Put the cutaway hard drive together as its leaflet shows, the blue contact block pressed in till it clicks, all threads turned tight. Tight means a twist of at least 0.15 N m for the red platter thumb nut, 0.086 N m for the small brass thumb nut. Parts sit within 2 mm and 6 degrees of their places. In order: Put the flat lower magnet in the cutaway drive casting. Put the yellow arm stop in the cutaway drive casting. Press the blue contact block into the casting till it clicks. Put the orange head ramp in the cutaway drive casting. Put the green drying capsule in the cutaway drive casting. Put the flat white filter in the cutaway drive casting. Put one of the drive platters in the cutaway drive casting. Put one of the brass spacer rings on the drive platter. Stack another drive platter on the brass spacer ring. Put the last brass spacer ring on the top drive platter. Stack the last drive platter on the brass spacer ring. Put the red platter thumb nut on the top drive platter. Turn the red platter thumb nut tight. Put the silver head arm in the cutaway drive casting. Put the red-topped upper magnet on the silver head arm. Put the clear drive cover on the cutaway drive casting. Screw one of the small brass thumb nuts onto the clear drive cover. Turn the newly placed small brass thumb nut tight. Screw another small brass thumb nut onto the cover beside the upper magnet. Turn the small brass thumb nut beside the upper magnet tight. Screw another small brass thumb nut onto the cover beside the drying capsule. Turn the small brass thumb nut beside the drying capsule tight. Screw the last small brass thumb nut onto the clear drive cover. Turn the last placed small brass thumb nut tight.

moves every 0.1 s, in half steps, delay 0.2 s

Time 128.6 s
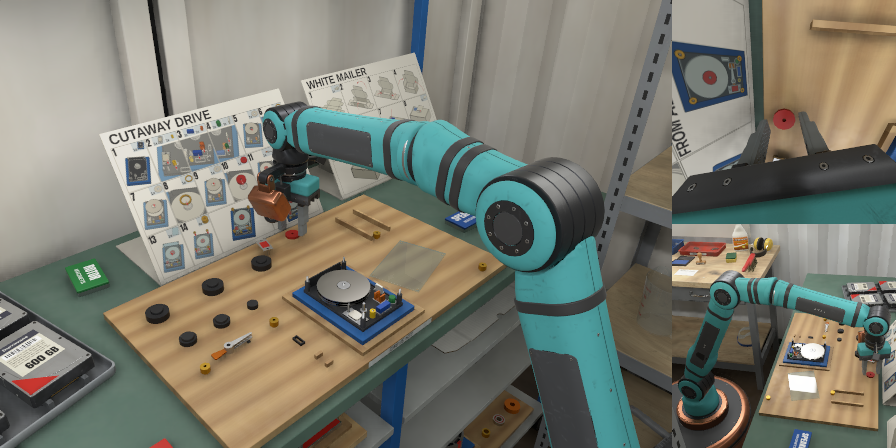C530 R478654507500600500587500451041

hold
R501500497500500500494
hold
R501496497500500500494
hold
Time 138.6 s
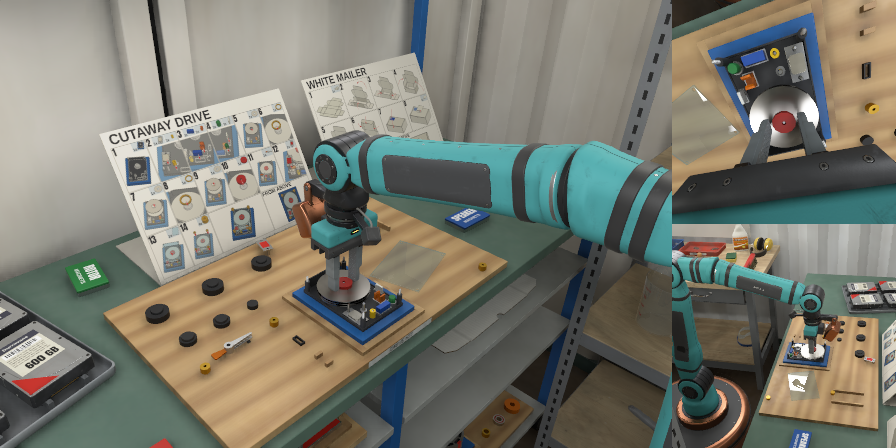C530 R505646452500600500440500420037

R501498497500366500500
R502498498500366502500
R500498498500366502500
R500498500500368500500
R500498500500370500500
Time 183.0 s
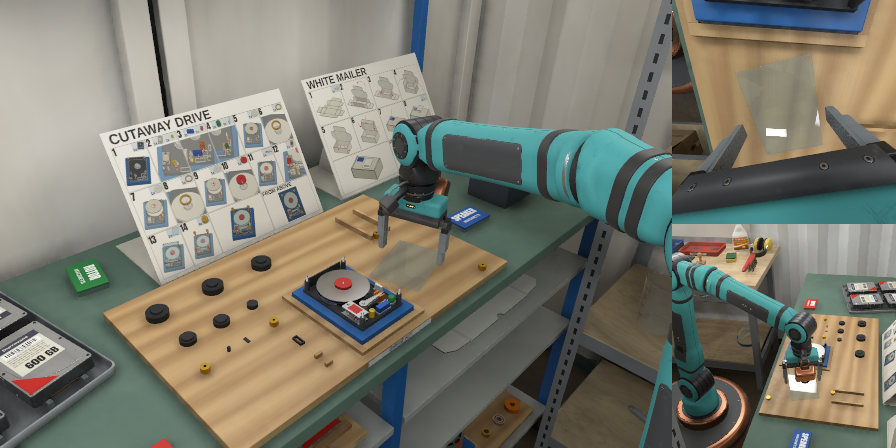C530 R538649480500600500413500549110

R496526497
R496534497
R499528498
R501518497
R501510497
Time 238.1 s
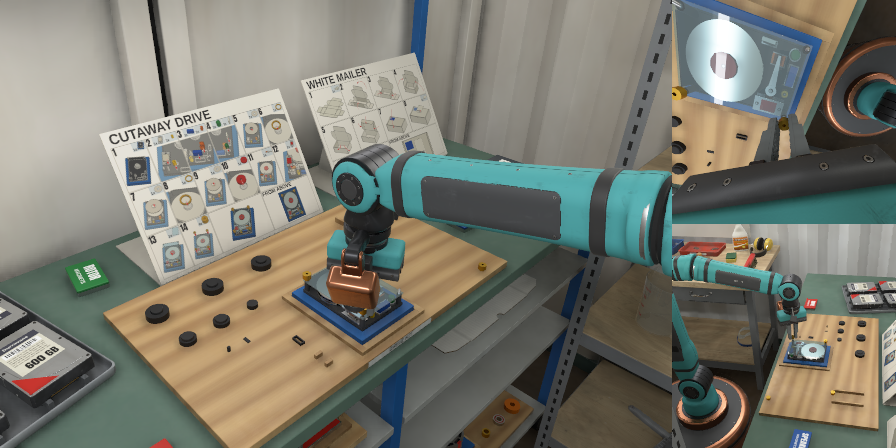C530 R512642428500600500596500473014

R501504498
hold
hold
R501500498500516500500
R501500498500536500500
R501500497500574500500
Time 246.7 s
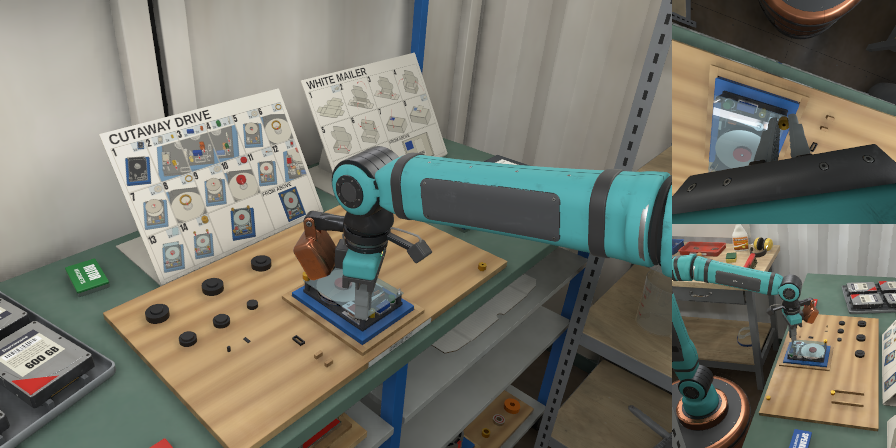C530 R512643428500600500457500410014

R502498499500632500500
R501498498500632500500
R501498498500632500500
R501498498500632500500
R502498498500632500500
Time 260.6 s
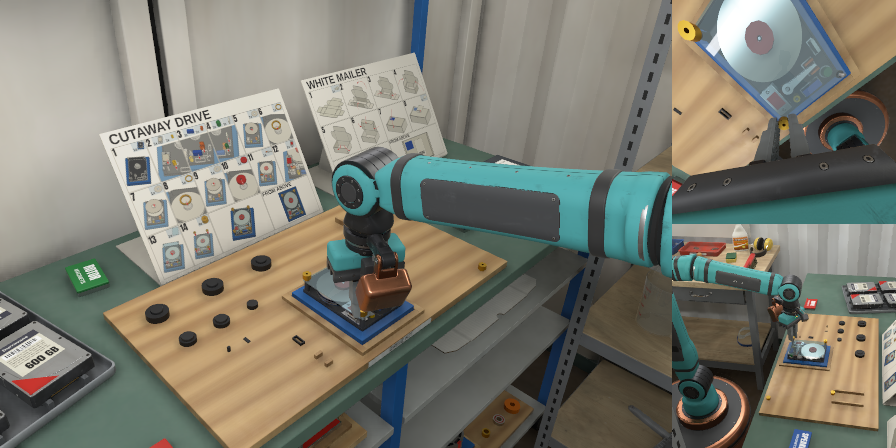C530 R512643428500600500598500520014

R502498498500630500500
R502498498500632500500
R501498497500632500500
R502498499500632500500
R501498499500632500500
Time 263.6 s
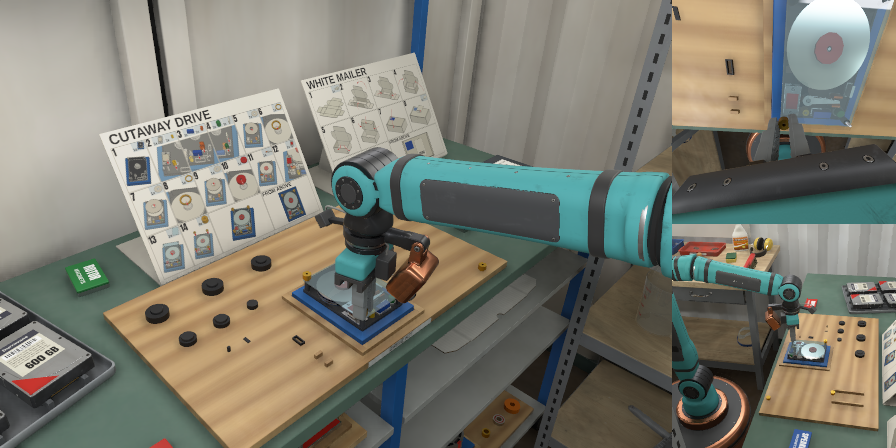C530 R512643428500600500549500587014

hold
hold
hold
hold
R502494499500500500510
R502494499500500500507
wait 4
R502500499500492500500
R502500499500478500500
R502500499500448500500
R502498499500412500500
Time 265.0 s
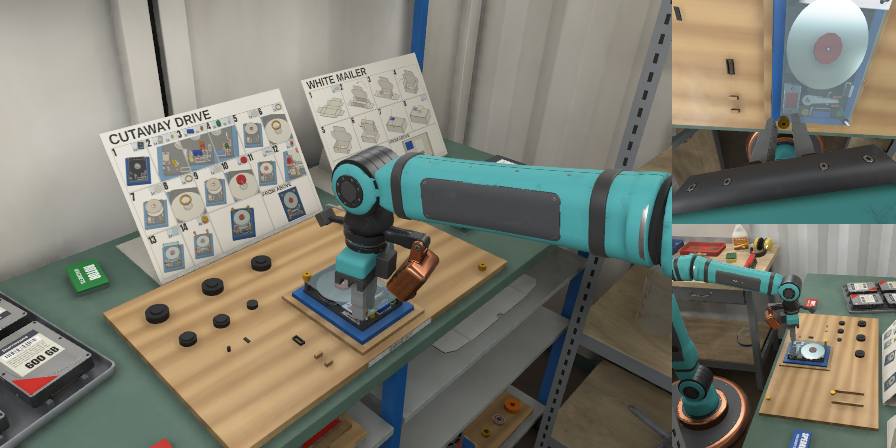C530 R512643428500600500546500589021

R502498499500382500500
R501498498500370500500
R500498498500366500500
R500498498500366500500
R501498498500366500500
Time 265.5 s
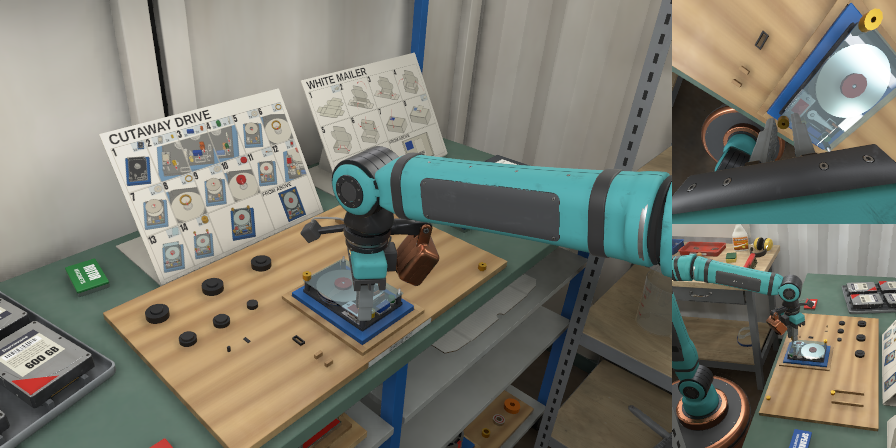C530 R512643428500600500472500596021

R501498498500366500500
R501498499501368501500
R502498499501368502500
R502498499501368502500
R502498500500366500500
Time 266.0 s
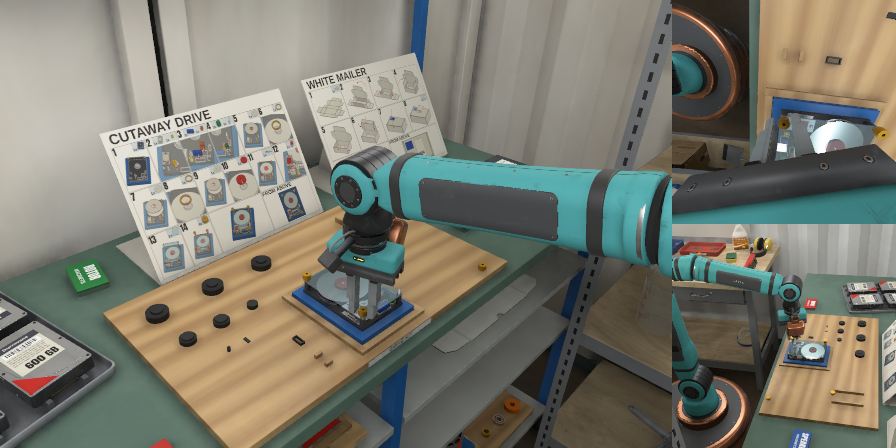C530 R512643428500600500403500524021

R502498500500366500500
R502498499500366500500
R501498498499366502500
R501498498499366502500
R502498499500368500500
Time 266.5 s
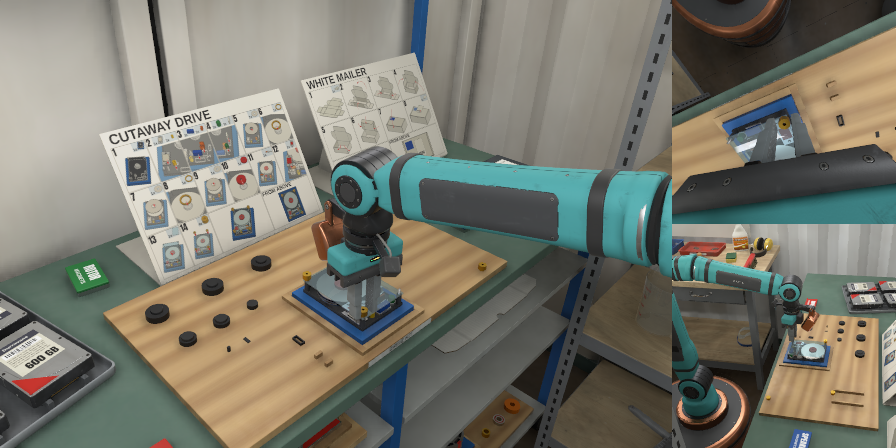C530 R512643428500600500430500428021

R502498499500368500500
R501498498500368500500
R502498500500366502500
R502498498500366502500
R503498499500366500500
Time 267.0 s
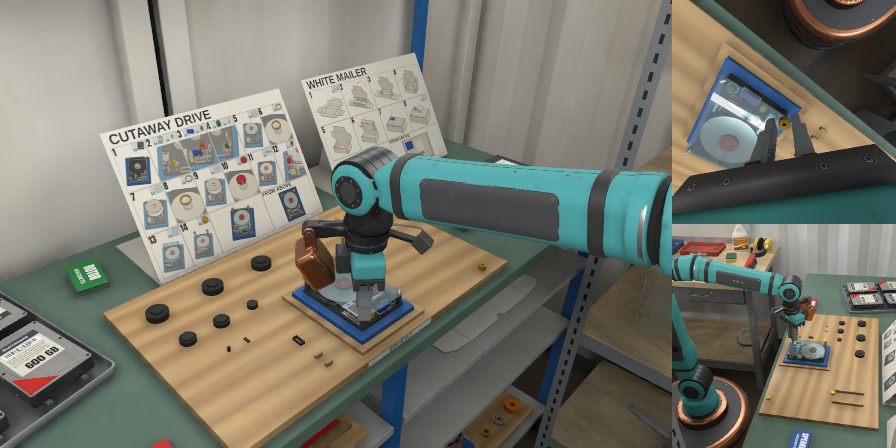C530 R512643428500600500527500404021

R501498498500368500500
R500498500500368500500
R500498500500370500500
R502498499500376500500
R502498498500404500500
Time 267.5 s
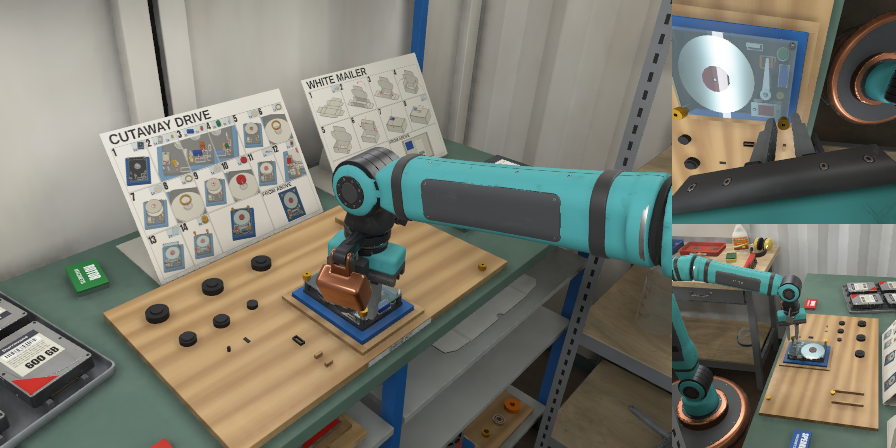C530 R512643428499600500597501474021

R502498498500446500500
hold
hold
R501496498501500498494
hold
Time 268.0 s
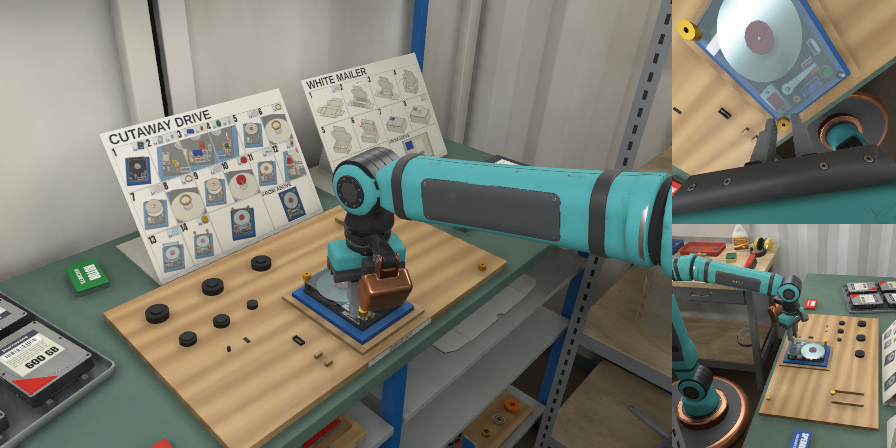C530 R512643428500600500596500527021

R501498498500500500500
R502498499500500500495
hold
R502498501500500500495
R502498501500526500500
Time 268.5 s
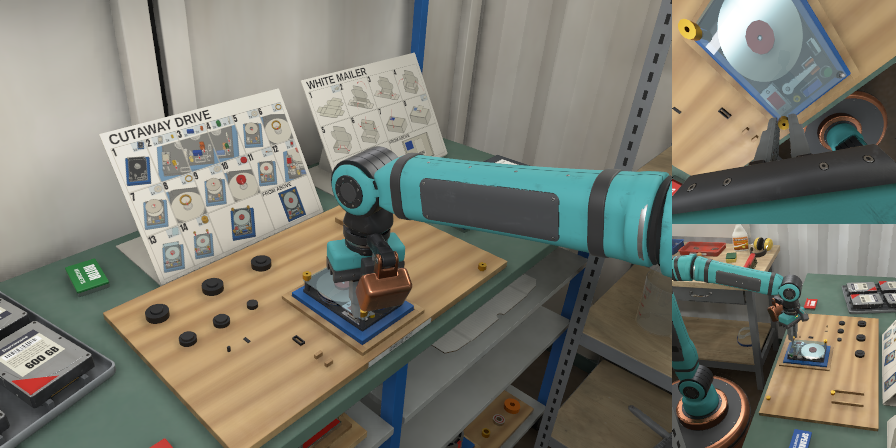C530 R512643428500600500596500528014

R502498501500568500500
R502498499500608500500
R502498500500626500500
R502498500500632500500
R502498499500632500500
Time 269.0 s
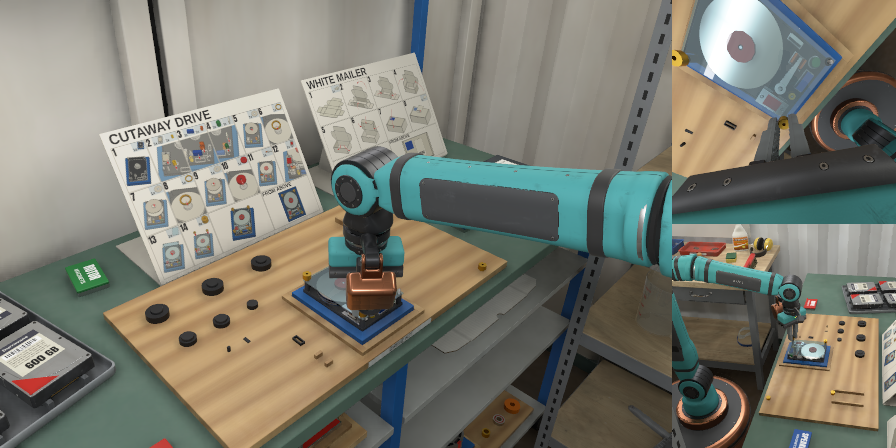C530 R512643428500600500599500484014

R502498499500632500500
R502498499500632500500
R503498500500632500500
R503498499501630498500
R502498499501630498500
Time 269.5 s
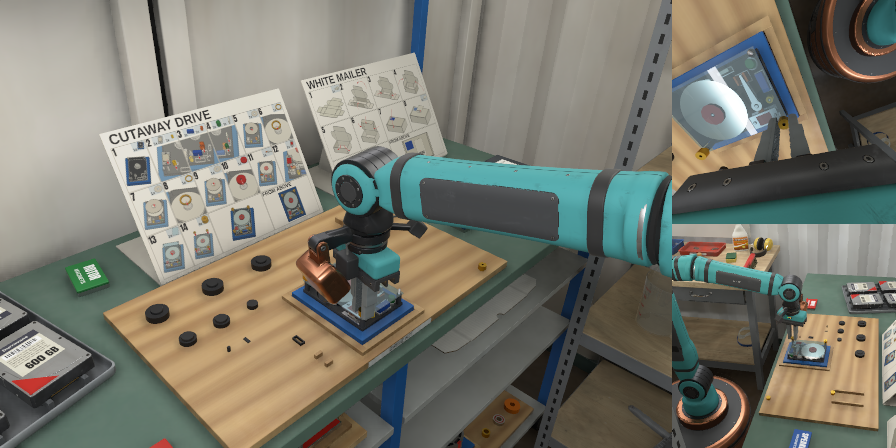C530 R512643428500600500537500407014

R502498500500630498500
R502498500502632500500
R502498499502632499500
R502498499502632499500
R501498499500630500500
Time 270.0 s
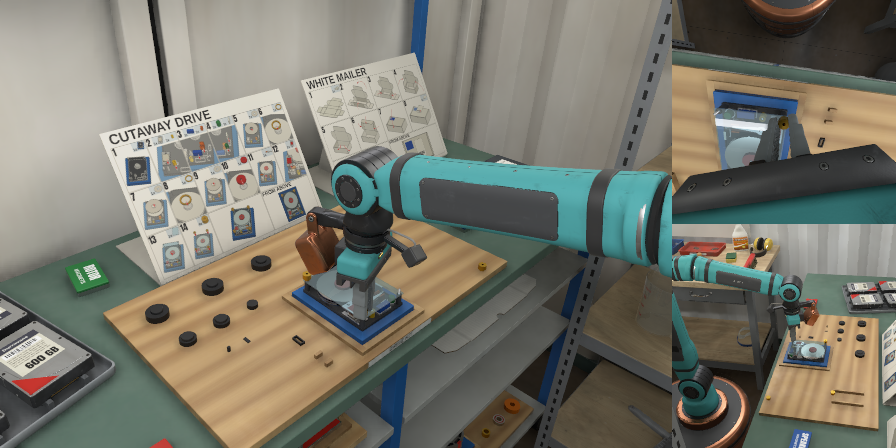C530 R512643428500600500440500420014

R503498500500630500500
R503498499500630500500
R502498498500630498500
R502498500500630498500
R502498500500632498500
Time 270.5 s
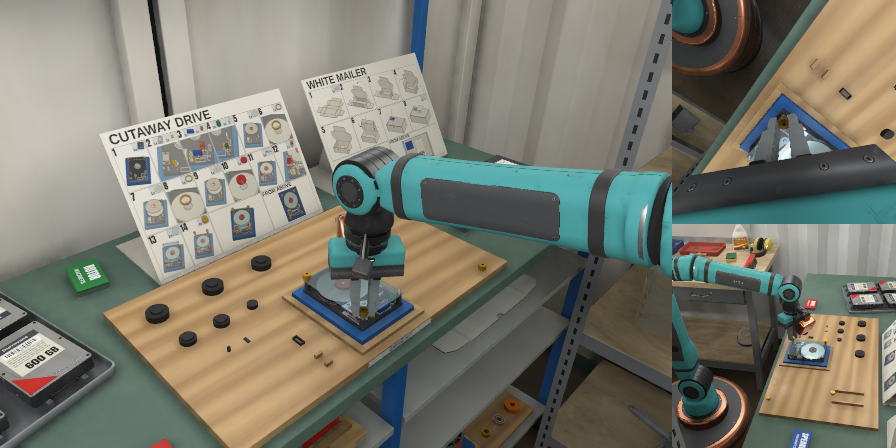C530 R512643428499600500400499509014

R502498499500632500500
R502498499500616500500
R501498499500586500500
R501498498498554499500
hold
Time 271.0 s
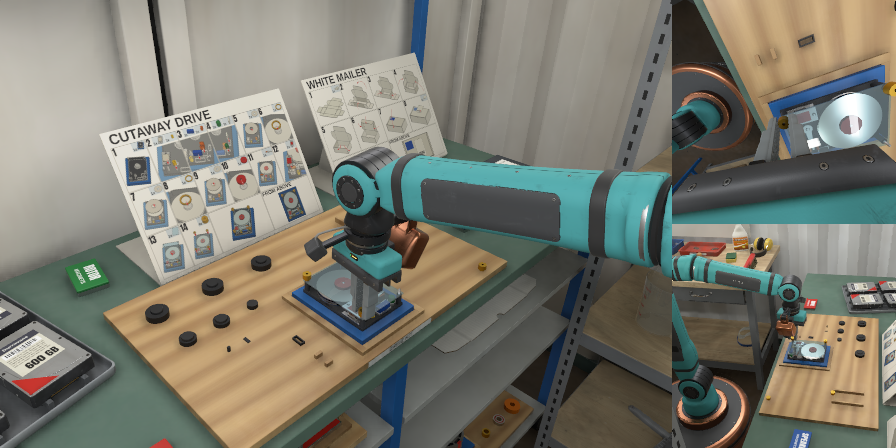C530 R512643428499600500451499587015

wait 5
R501500498
hold
hold
R501500498500500500510
R501500498500500500506
hold
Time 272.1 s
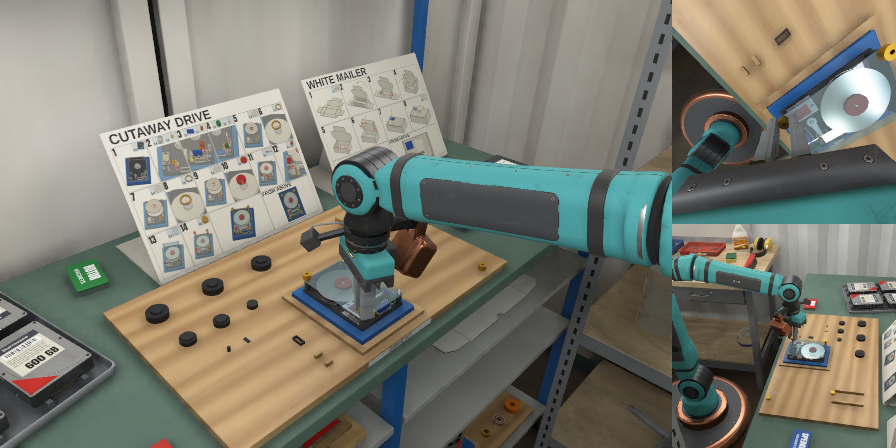C530 R512643428500600500466500594015

hold
R503486499
R504468501502498501500
R521456514502478501500
R548460537500446500500
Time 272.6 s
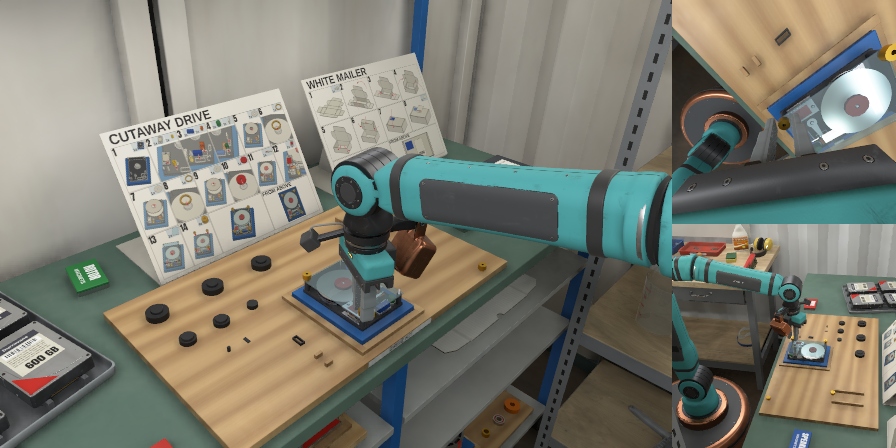C530 R512642428500600500466500594021

R575476555500416500504
R587496567500402500500
R593510570500396500500
R593516571501396499500
R594518573502394499500
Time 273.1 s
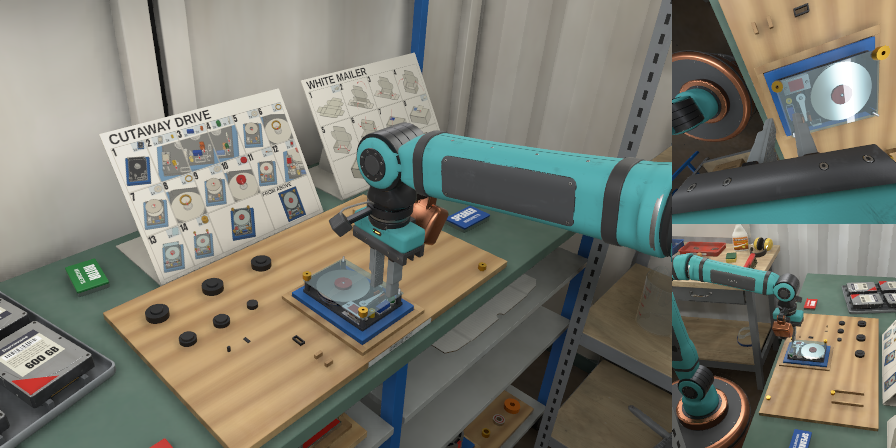C530 R525637438500600500425500566025

R593518572502394499500
R592518571502394499500
R593518572502396500500
R594518570502396500500
R593518570502396500500
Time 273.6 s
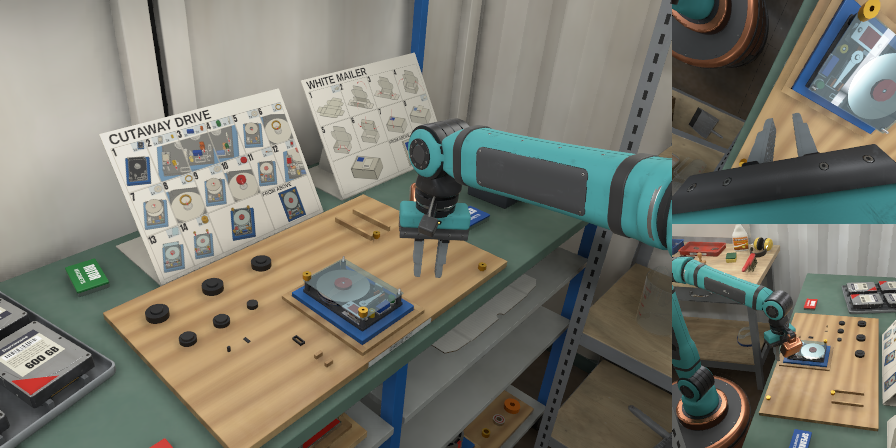C530 R545641454500600500401500489025

R591518571503394499500
R590518569501398498500
R587516564501404498500
R568516552501422499500
R547516534502448499500
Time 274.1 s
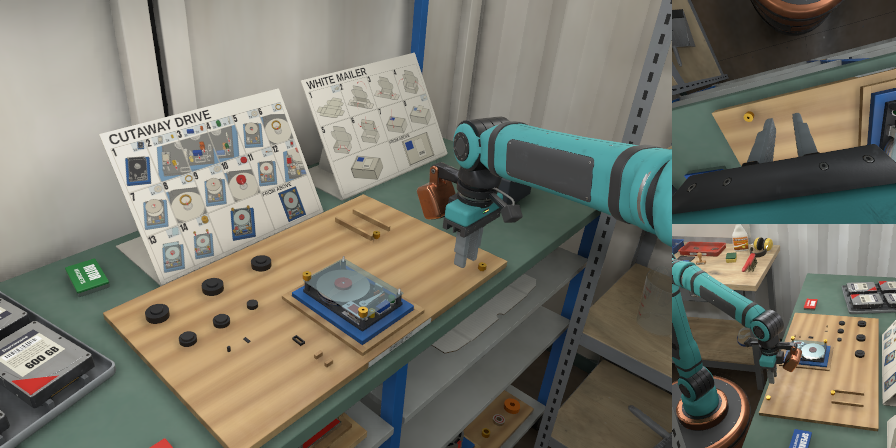C530 R567646471499600500445499417025

R523514515502472499500
R509510505
hold
hold
hold
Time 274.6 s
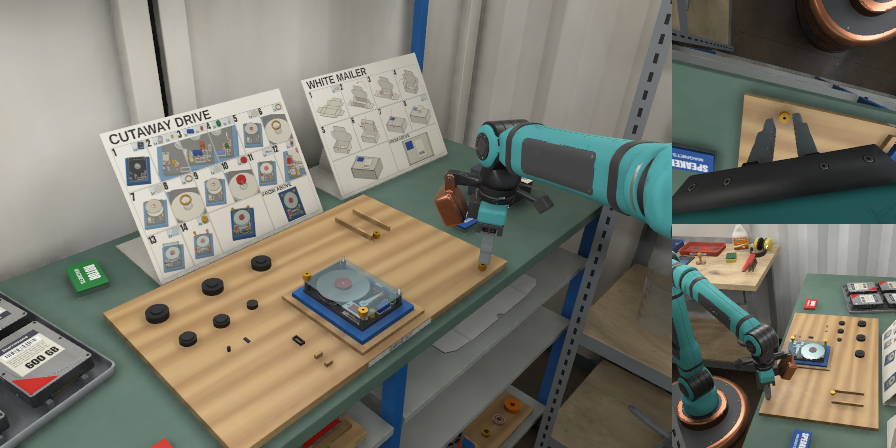C530 R573649476500600500467500406025

hold
hold
hold
R501496496
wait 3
R497510499
R496520499
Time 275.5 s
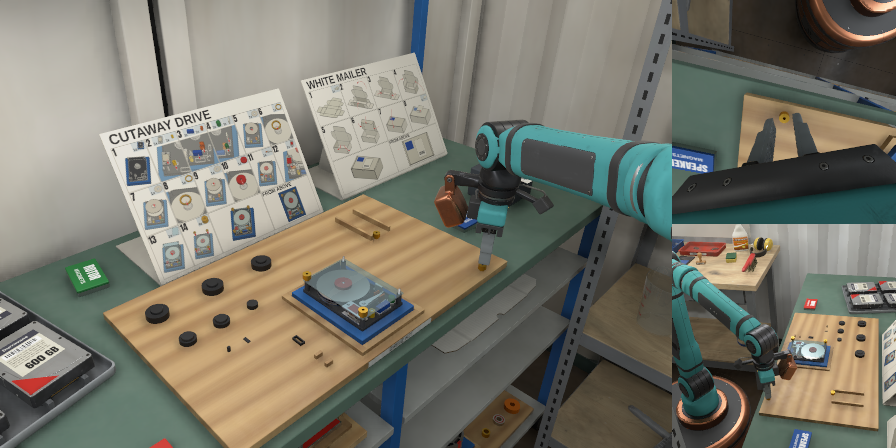C530 R573649476500600500467500406025

R497526499
R499522498
R501514496
R501508496
R499502498500500500500
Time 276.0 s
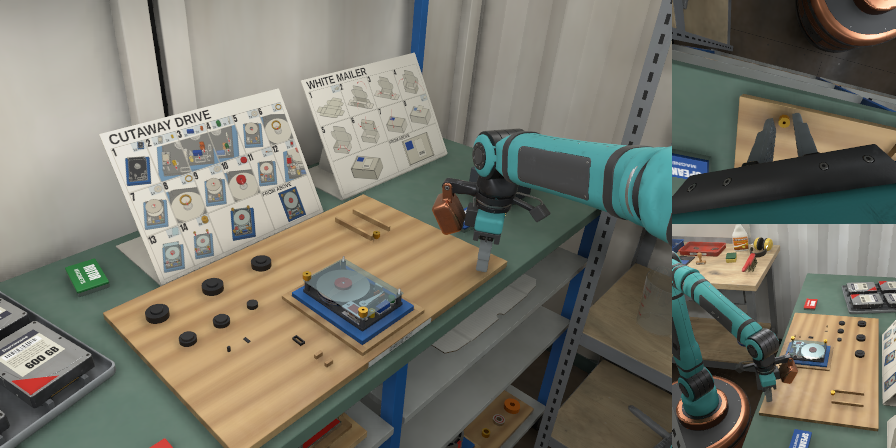C530 R573654476500600500467500406025

R499500498500500500494
hold
R501496497500500500494
R501496497
R501496497500500500495
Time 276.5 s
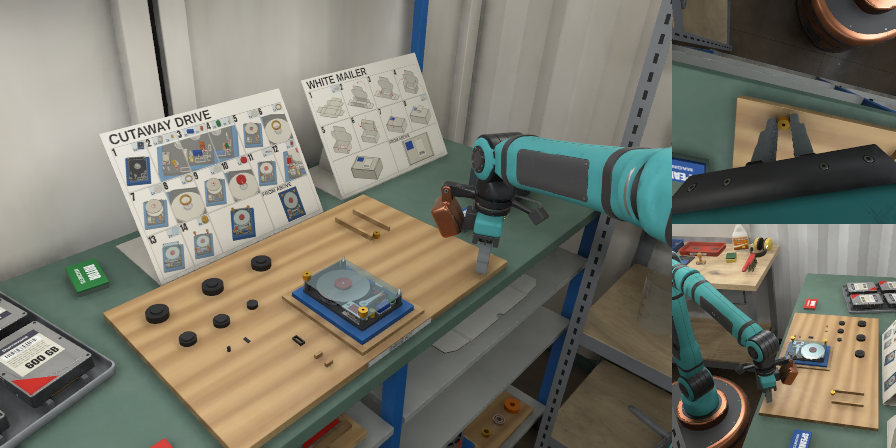C530 R573654476500600500467500406015

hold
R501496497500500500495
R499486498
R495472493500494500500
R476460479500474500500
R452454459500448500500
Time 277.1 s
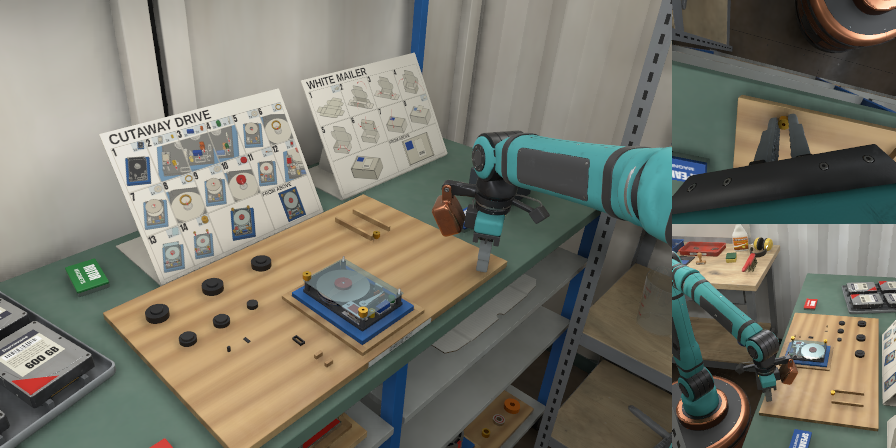C530 R573652476500600500468500405014

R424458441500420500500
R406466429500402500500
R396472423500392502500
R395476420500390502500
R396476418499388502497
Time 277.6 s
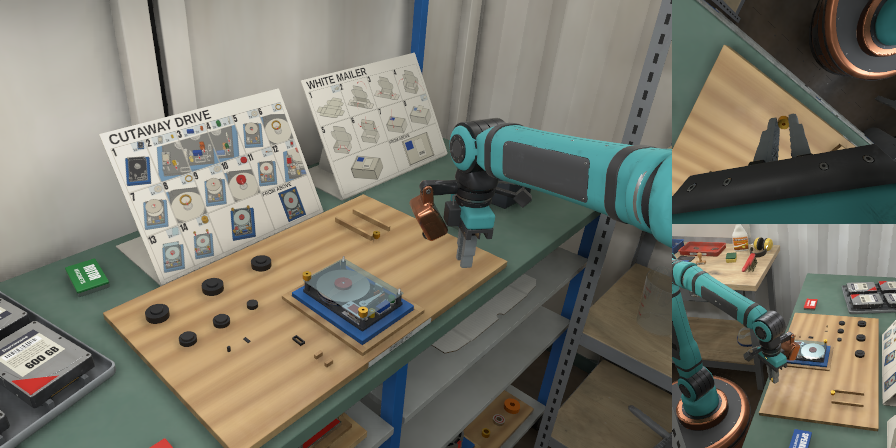C530 R556644464501600501526500404011

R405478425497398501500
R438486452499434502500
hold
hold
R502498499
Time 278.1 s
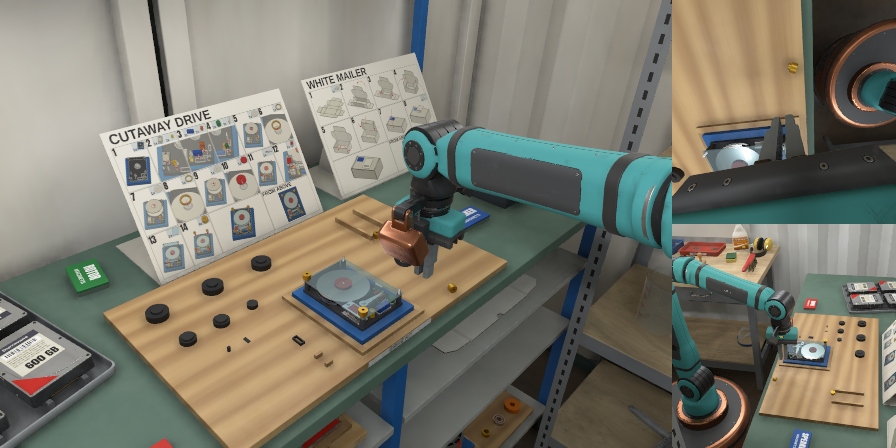C530 R539641451500600501579500438006

R503498500504510502515
R507500502511526504500
R514502504516544507500
R515504505519554512500
R516504507522558515500
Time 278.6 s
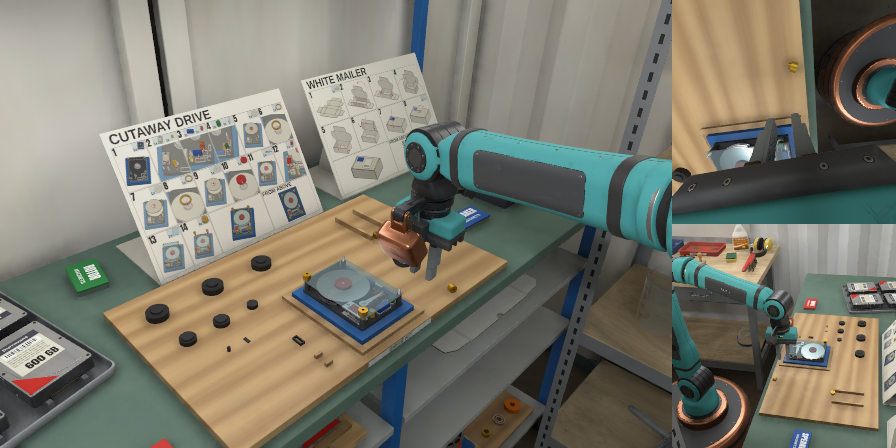C530 R540641452498600506570505428021

R517504508520558516500
R517502507519558518500
R517504507518558521500
R517502507519558523500
R517504507519558527500
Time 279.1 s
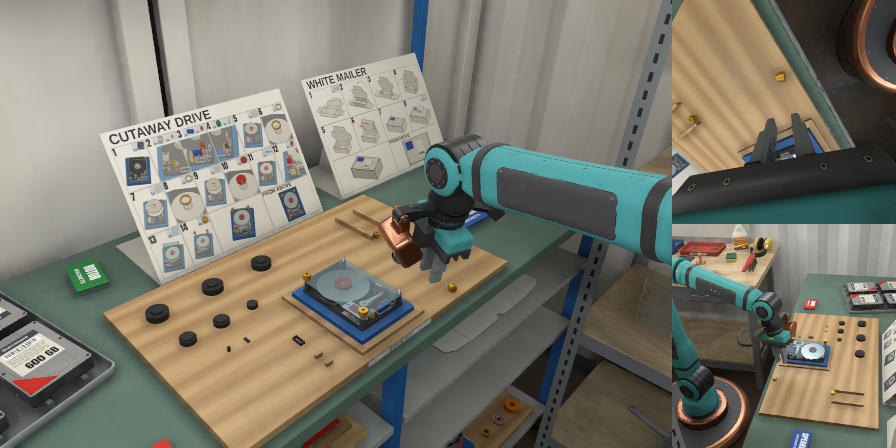C530 R543642454492597523529524407021

R517502508517556528500
R518504506517554530500
R518502506516554530500
R517502506515554533500
R518502506514552536500
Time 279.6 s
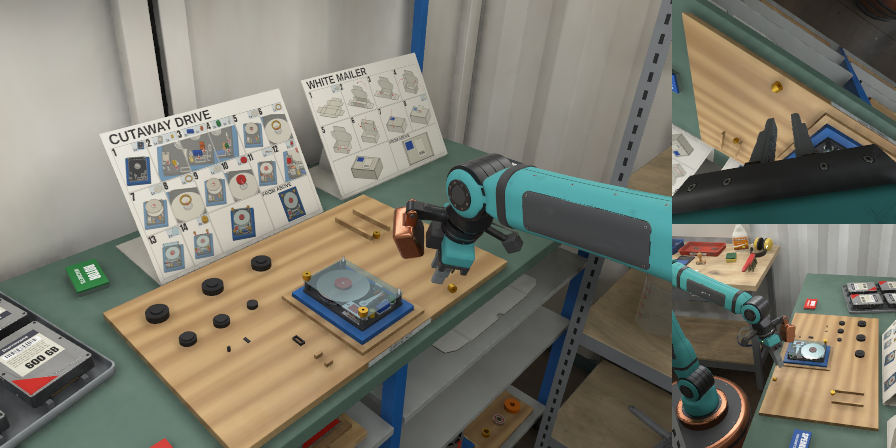C530 R547644456485591540481537409021

R517502507512550538500
R518502505513550538500
R517500506511550540500
R516502506510548542500
R518502508510546545500
